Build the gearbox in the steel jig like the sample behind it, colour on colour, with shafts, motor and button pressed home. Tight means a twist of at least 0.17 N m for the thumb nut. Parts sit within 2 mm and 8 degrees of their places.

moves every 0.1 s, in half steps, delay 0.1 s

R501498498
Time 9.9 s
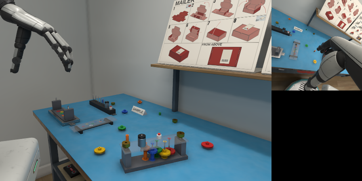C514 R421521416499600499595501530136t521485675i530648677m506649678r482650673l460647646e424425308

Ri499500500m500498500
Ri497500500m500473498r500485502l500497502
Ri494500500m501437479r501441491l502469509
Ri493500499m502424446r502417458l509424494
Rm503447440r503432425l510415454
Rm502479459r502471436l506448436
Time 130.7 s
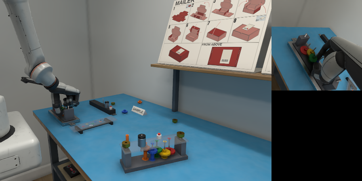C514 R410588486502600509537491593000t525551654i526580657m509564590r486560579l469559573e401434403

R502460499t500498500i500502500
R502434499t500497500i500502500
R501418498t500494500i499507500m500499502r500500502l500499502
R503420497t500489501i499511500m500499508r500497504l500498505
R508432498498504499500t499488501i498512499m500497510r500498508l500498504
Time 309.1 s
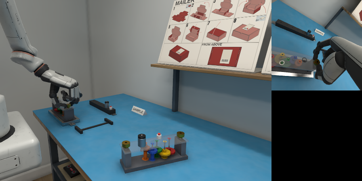C514 R421574469505600502595494532000t512550654i537581657m509562599r486558589l469558580e396430390

Rt511505497i494495496
Rt510507496i495494496
Rt509507497i496493497
Rt504499500i497501500
Rt502496500i499503500
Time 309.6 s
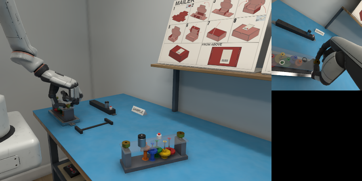C514 R420575469505600502595494532006t523546654i527585657m509562599r486558589l469558580e396430391

Rt500495500i500505500
Rt497496500i502503500
Rt492499500i508501500
Rt486504500i513496500
Rt486507500i513494500
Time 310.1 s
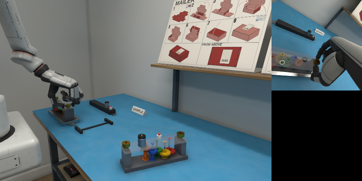C514 R420575469505600502595494532014t521541654i529590657m509562599r486558589l469558580e396430391

Rt491507500i507493500
Rt499508499i500493498
Rt505509498i495491497
Rt507510498i494491497
Rt507505499i495494497
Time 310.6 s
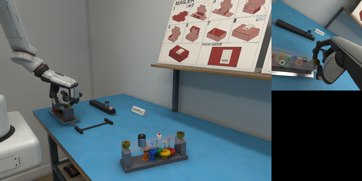C514 R420575469505600502595494532000t509552653i539580656m509562599r486558589l469558580e396430391

Rt508504499
Rt508504498i495495497
Rt509504497i494495496
Rt510504497i494495496
Rt511505497i494495496
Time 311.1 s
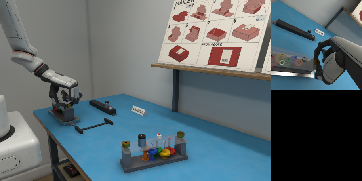C514 R420574469505600502595494532001t513550654i535582657m509562599r486558589l469558580e396430390

Rt511506497i495494496
Rt510507496i496493496
Ri498493496
Rt502497500i498502500
Rt500495500i499505500
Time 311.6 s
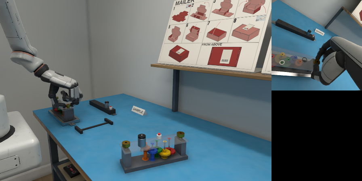C514 R420575469505600502595494532007t524546654i526585657m509562599r486558589l469558580e396430391

Rt499495500i500505500
Rt494497500i505502500
Rt488502500i511498500
Rt485506500i514494499
Rt489508500i510493499
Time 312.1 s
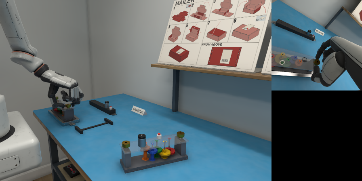C514 R420575469505600502595494532013t517541654i531589657m509562599r486558589l469558580e396430391

Rt496508500i503493499
Rt504509499i497492498
Rt507510498i494491497
Rt508506499
hold
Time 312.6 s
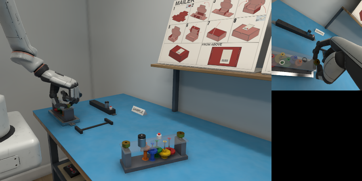C514 R420575469505600502595494532000t509552654i539579655m509562599r486558589l469558580e396430391

Rt508504498i495495497
Rt509503497i494495497
Rt511503497i494495497
Rt511505497i494495496
Rt510506497i494495496
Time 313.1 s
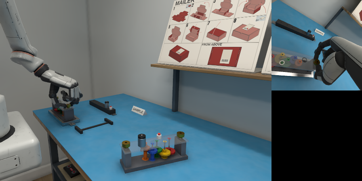C514 R421574469505600502595494532003t514548654i534582657m509562599r486558589l469558580e396430391

Rt510507496i495494496
hold
Rt504498500i498501500
Rt501496500i499504500
Rt500495500i499505500
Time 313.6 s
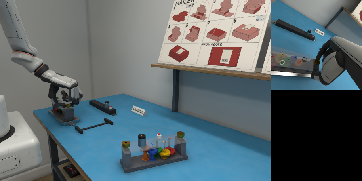C514 R420575469505600502595494532007t524545654i526585656m509562599r486558589l469558580e396430391

R501500498t496497500i503503500
Rt490500500i509500500
Rt486504500i514496500
Rt487507500i512494500
Rt493507500i506493500
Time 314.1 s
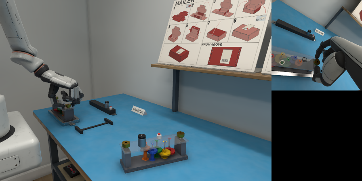C514 R420575469505600502595494532012t514542654i535588657m509562599r486558589l469558580e396430391

Rt501508499i499492498
Rt507510498i495490497
Rt507509498i494491497
Rt507505499i495494498
Rt507504498i495495497
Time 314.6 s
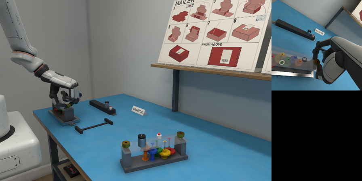C514 R421575469505600502595494532000t510552654i539579656m509562599r486558589l469558580e396430391

Rt509504498i495495496
Rt509504497i494496496
Rt511504497i494496496
Rt511505497i494495496
Rt510506497i494494496
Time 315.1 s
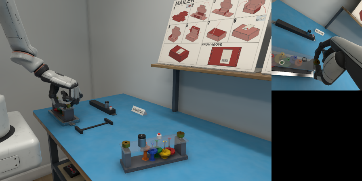C514 R421575469505600502595494532003t515548654i533583657m509562599r486558589l469558580e396430391

Rt509508497
hold
Rt502497500i499503500
Rt501495500i500506500
Rt498495500i501505500
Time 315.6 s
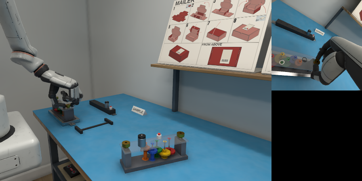C514 R421575469505600502595494532008t524545654i525586656m509562599r486558589l469558580e396430391

Rt493498500i507502500
Rt487503500i512497500
Rt485507500i514493500
Rt490507500i508493500
Rt498508499i502493499
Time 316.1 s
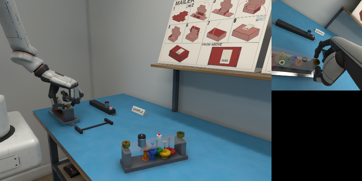C514 R420575469505600502595494532009t511544654i538587657m509562599r486558589l469558580e396430391

Rt505509498i496491497
Rt507510498i494490497
Rt507506499i495493498
Rt507504498i495495497
Rt508504497i495495496
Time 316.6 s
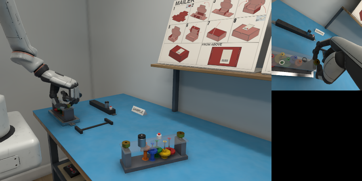C514 R421575469505600502595494532000t510552654i539579657m509562599r486558589l469558580e396430391

Rt509504497i494496496
Rt510504497i494496496
Rt511505497i494495496
Rt511506497i494494496
Rt510507497i495494497
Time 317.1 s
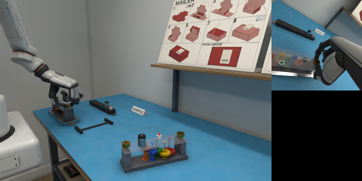C514 R421575469505600502595494532004t517547654i532583656m509562599r486558589l469558580e396430391

Rt508508497
Rt503498500i498502500
Rt501495500i499505500
Rt500495500i500505500
Rt495497500i504503500
